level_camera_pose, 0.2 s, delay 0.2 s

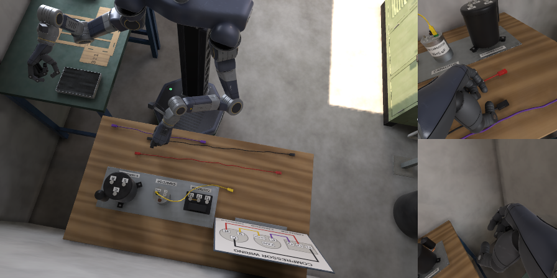R -573 1015 574, 34 64 -68, -89 0 -45, 13, tips 17 27 107, 18 67 108, 6 44 74, -10 40 66, -21 39 59. L -205 1320 442, -42 90 7, 21 2 98, 9, tips 18 -29 106, 18 -64 108, 6 -43 74, -10 -41 66, -21 -39 59. Base. Camera 1360, 5 95 32, 100 -5 0
R357754393534564432411500455013t500500500i500500500m500500500r500500500l500500500 L449830360458590507521502598009t500500500i500500500m500500500r500500500l500500500 B500500500

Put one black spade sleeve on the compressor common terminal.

R357754393534565432411500455013 L447834364453588506513500599009i500501499m499500500
